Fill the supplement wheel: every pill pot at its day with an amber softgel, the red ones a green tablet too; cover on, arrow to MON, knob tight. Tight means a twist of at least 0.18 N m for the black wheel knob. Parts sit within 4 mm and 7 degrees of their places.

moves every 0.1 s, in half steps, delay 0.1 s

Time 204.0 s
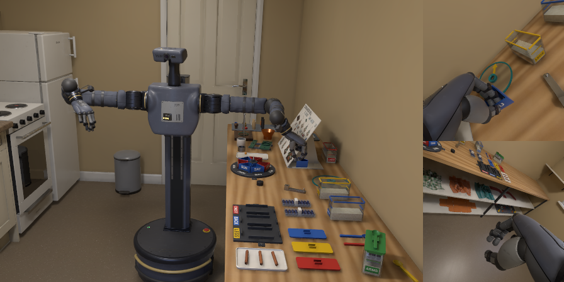C517 R359627703506600498574494433015t515532624i523562626m507562625r490540566l478539559e313608788 L606657700504600498405504531000t515459624i523446625m507445625r490459558l479460553e588613786

L464498552501574504500r499499498l500499499e496526602
L461502551501576504500
L461502551501576504500
L463500550501574504500r500498499l500499499
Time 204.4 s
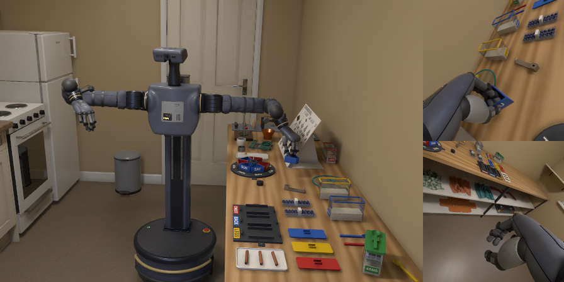C517 R359627703506600498574494433015t515532624i523562626m507562625r490540566l478539559e313608788 L598656711501600498436502577000t515459624i523446625m507445625r490458556l478459552e588618809

L464500552501574504500e481522563
L464500552503576503500
L463500550503576501500
L463502550503574501500e487516528
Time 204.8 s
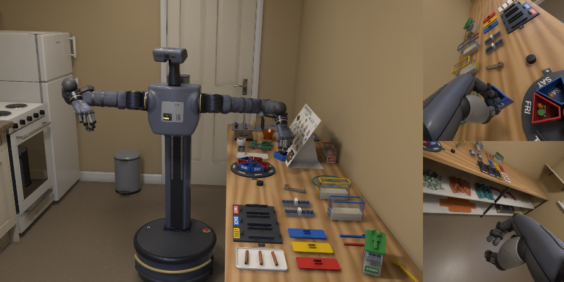C517 R359627703506600498574494433015t515532624i523562626m507562625r490540566l478539559e313608788 L590656722499600500487500599000t515459624i523446625m507445625r490457556l478458551e584622824

L463500550503574503500e491518516
L463500550505576502500e495516508
L466506547504576500500
L471514541504576500500
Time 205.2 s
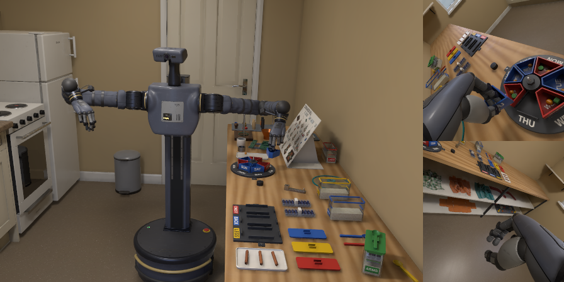C517 R359627703506600498574494433015t515532624i523562626m507562625r490540566l478539559e313608788 L582656733500600502542498591000t515459624i523446625m507445625r490457556l478458551e581625828

L476522533504574500500
L483530523504570500500e512498470
L490532514504558500500e512498470
L496528506502542499500e510494475
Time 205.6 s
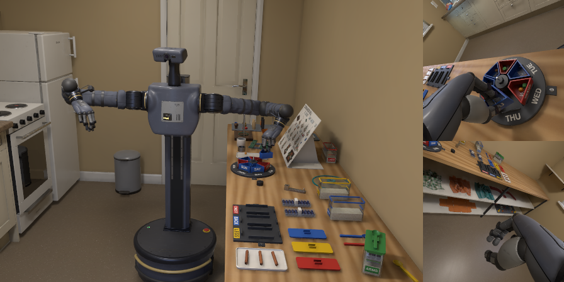C517 R359627703506600498574494433015t515532624i523562626m507562625r490540566l478539559e313608788 L577662740502600504582496557000t515459624i523446625m507445625r490457556l478458551e583625825

L499518503502524499500e506496483
L500508500502510499500
hold
Lt501487496m499507497
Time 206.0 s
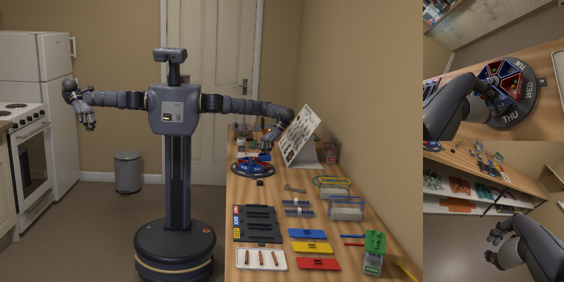C517 R359627703506600498574494433015t515532624i523562626m507562625r490540566l478539559e313608788 L577665740503600504590495543000t515459624i523446625m507445625r490457556l478458551e584625821

hold
L500502500
L501508502499502498500
L501518502501504497500
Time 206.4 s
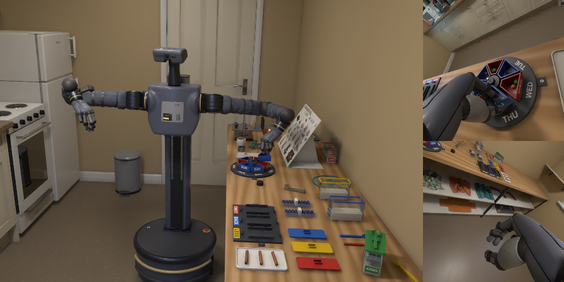C517 R359627703506600498574494433015t515532624i523562626m507562625r490540566l478539559e313608788 L577665740503600504590495543000t514459625i523446625m506445625r490457556l478458551e584625821

L498526501
L497526499
L497520499
L497512499
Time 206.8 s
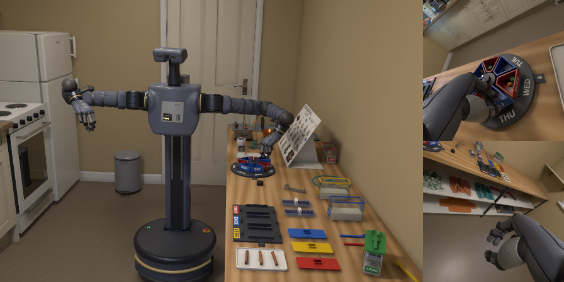C517 R359627703506600498574494433015t515532624i523562626m507562625r490540566l478539559e313608788 L577671740504600505591494542000t514459625i523446625m506445625r490457556l478458551e584624821

L492506496
L490504495
L495506498
L503510501498500505500
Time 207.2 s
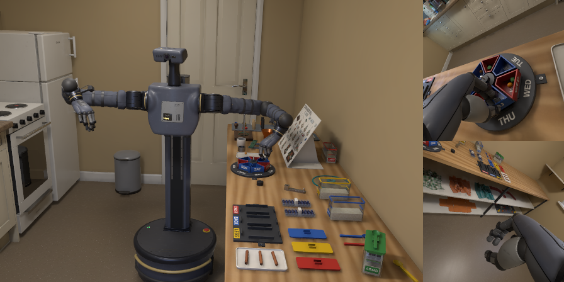C517 R359627703506600498574494433015t515532624i523562626m507562625r490540566l478539559e313608788 L575672739504600505591494542000t514459625i523446625m506445625r490457556l478458551e584624821

L508512504493500515500
L508510504491500516500
hold
hold
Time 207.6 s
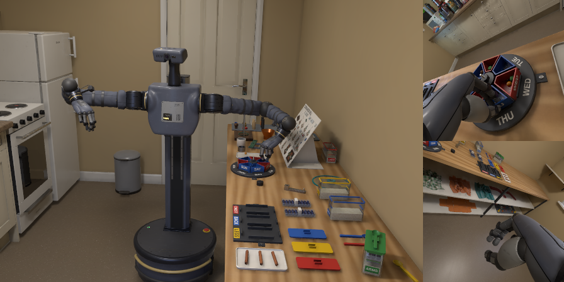C517 R359627703506600498574494433015t515532624i523562626m507562625r490540566l478539559e313608788 L576674740496600500591504542000t514459625i523446625m506445625r490457556l478458551e584625822

L500500500t501487495i499506498
hold
Lt500493498i500503499m500503498
Lt500501500i500501500m500501500
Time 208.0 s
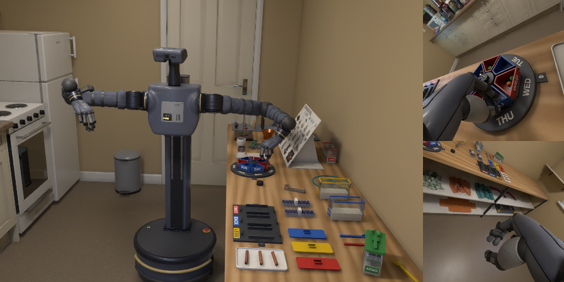C517 R359627703506600498574494433015t515532624i523562626m507562625r490540566l478539559e313608788 L576674740496600500591504542000t514459624i523445625m506445625r490457556l478458551e584626822

Lt500502500i500499500m500499500
Lt500503500i500497500m500497500
L500500500501500502500t500503500i500496500m500496500
Lt500507500i500493500m500493500r500501502l500501501
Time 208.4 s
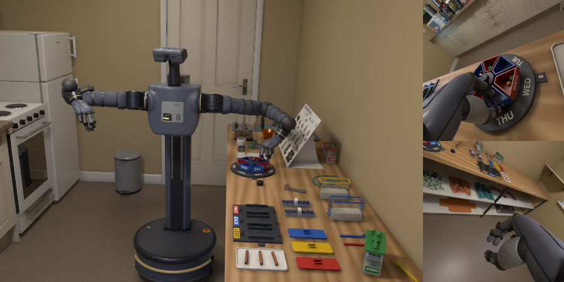C517 R359627703506600498574494433015t515532624i523562626m507562625r490540566l478539559e313608788 L576674740496600500591504542004t514462625i523443625m506443625r490457556l478458551e584625822

Li500496500m500496500r500504504l500500503
Lt501504500r500501505l500501503
Lr500501503l501502506
Lr500499504
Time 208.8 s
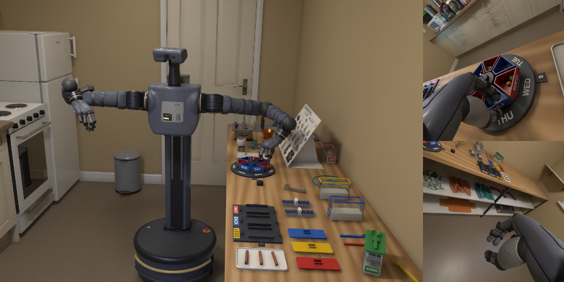C517 R359627703506600498574494433015t515532624i523562626m507562625r490540566l478539559e313608788 L576674740495600501591504542015t515468625i523439625m506438625r490459560l478459554e584625822

Ll500500503
Lr500499503l500500502
L500498500r500500502
hold
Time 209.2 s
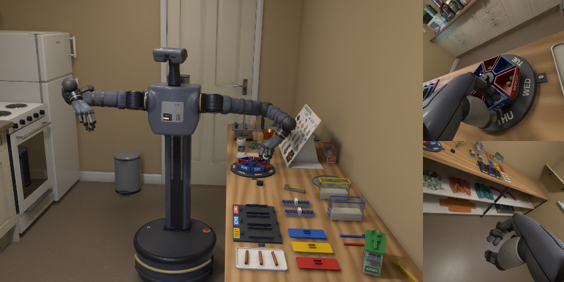C517 R359627703506600498574494433015t515532624i523562626m507562625r490540566l478539559e313608788 L576674740495600501591504542015t515468625i523439625m506438625r490458564l478460558e584625822

Lr500501501
Lr500501501
Ll501500501
L499488503t500503500i500497500m500498500
L498464505500502500500r500500501
L490448525499514498500m500498500e496504508
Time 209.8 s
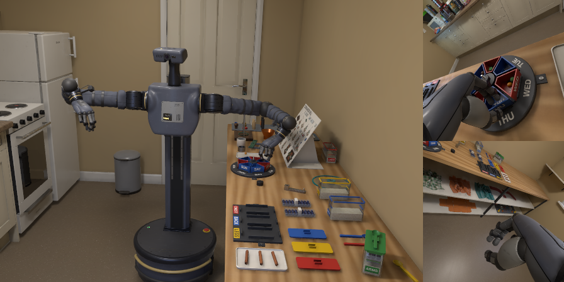C517 R359627703506600498574494433015t515532624i523562626m507562625r490540566l478539559e313608788 L576672740495600501591504542017t515469625i523437625m506437625r490460566l479461560e584625822

L472446557499532498500e489512523
L458460588500546500500
L452480610500556500500e476498556
L446496618500560500500e471468571
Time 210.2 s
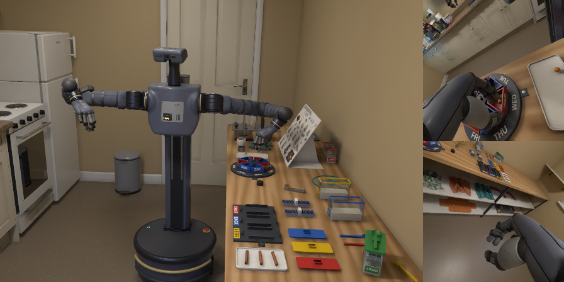C517 R359627703506600498574494433015t515532624i523562626m507562625r490540566l478539559e313608788 L570662754496600501599503517020t515471625i523436625m506436625r490460566l479461560e581627827

L445500621500562500500e467434577
L446506617500562500500e464420569
L449516609500564500500e463418555
L463530582501556502500e474426533
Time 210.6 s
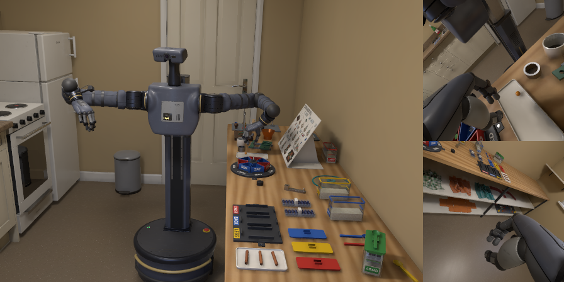C517 R359627703506600498574494433015t515532624i523562626m507562625r490540566l478539559e313608788 L558663779498600501596502471020t515471625i523436625m506436625r490460566l479461560e574616843

L481540546501542502500e493446505
L493536515501526502500e507468489
L499518503e507486489
hold
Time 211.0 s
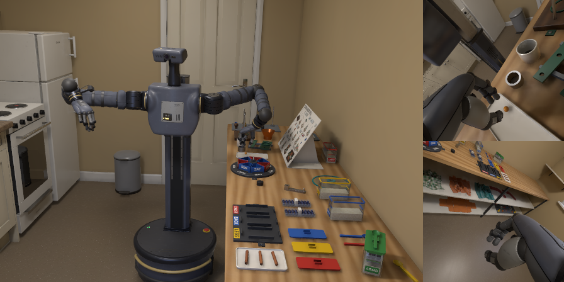C517 R359627703506600498574494433015t515532624i523562626m507562625r490540566l478539559e313608788 L554670788498600501584503447020t515471625i523436625m506436625r490460566l479461560e571604846

L499500503
hold
L500506500500494500500
L502514499500484500500
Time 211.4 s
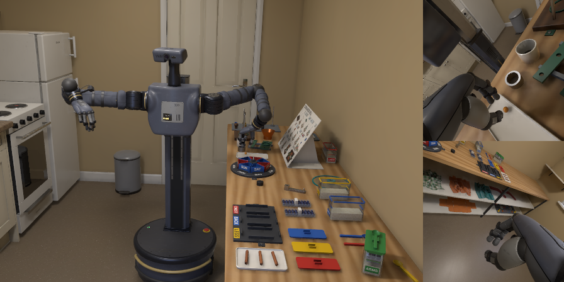C517 R359627703506600498574494433015t515532624i523562626m507562625r490540566l478539559e313608788 L554670788498600502585503447020t515471625i523436625m506436625r490460566l479461560e572604846

L503524501500474500500
L501532502501466502500
L499536503501470502500
L501536502498484501500
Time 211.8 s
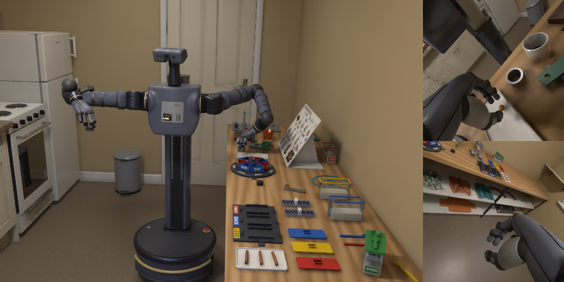C517 R359627703506600498574494433015t515532624i523562626m507562625r490540566l478539559e313608788 L554676789497600502594504465020t515471625i523436625m506436625r490460566l479461560e570604848

L502528499497494499500
L500512500500498500500
hold
hold
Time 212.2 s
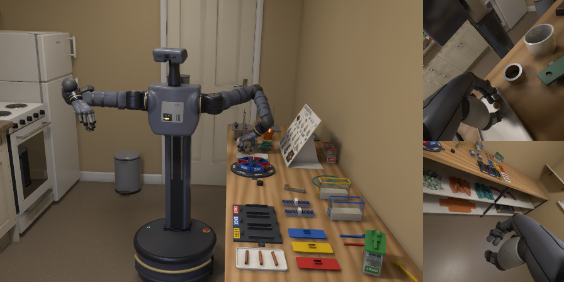C517 R359627703506600498574494433015t515532624i523562626m507562625r490540566l478539559e313608788 L554681789496600501595504470020t515471625i523436625m506436625r490460566l479461560e570605849

Lt500499500
Lt500493500i500505500m500505500
hold
Lt500493500i500506500m500505500
Lt500494500i500506500m500505500
Lt500494500i500506500m500505500
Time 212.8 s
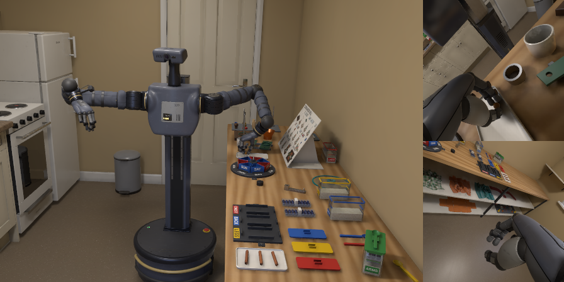C517 R359627703506600498574494433015t515532624i523562626m507562625r490540566l478539559e313608788 L554681789496600501595504470010t515465625i524441626m506441625r490460566l479461560e570605849

Lt500499500i500506500m500500499
L500502500t500494498i500503499m500502499
Lt501489496i499503498m500505498r500500498l500500498
Lr500500497
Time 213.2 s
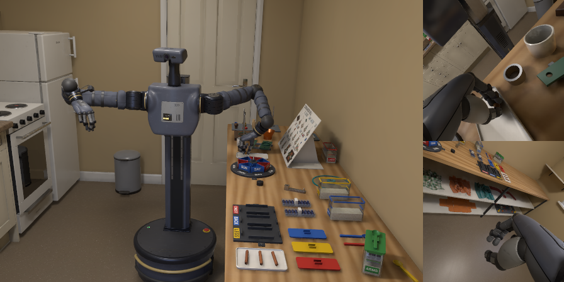C517 R359627703506600498574494433015t515532624i523562626m507562625r490540566l478539559e313608788 L554681789496600501595504470006t515464626i524445626m506442625r490460566l479461560e570605849

Lt501491497l500500497
Lt501492498i499504499r500500497
Lr500500497l500500498
Lr500500497l500500498
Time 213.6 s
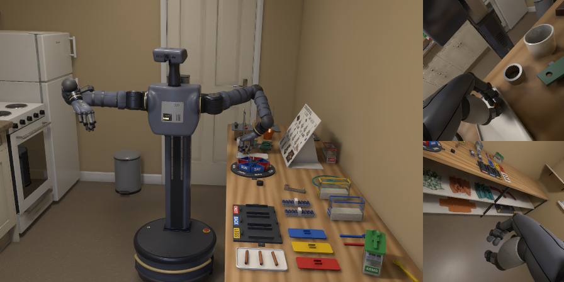C517 R359627703506600498574494433015t515532624i523562626m507562625r490540566l478539559e313608788 L554681789496600501595504470005t515462625i524444626m507442626r490460563l479460557e570605848

L500488500i499505498r500500497l500499498
L500466500t500491497l501499498e492498507
L503438490r500499498l500499498e494494507
L510414475l500499498e503490497
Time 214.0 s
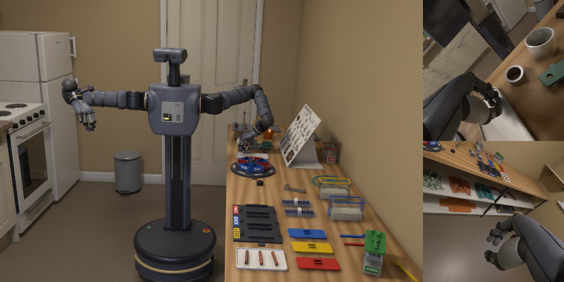C517 R359627703506600498574494433015t515532624i523562626m507562625r490540566l478539559e313608788 L554677789496600501595504470005t515463625i524444626m507442626r490460560l479460554e569605849

L521422447
L535456410t501491497i499504499r499499499
L544486383
L547498375
